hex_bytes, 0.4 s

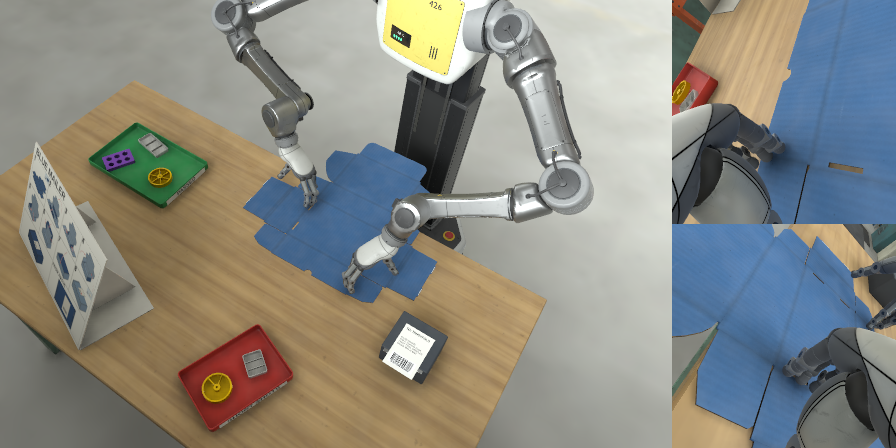R -65 1228 1028, -20 98 -5, 73 12 -67, 104, tips 9 -10 133, 25 114 134, 7 116 135, -11 113 131. L 141 1227 732, 17 98 -13, 95 -13 27, 104, tips 9 10 133, 25 -113 135, 6 -114 135, -11 -113 131. Base. Camera 2052, 3 81 59, 100 -4 0

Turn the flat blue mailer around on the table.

5857888788008008000008008008007FA7EB8077F77D2805800800800874A4083D8137F983B0008008008007FF80D808800800800800800800800800800
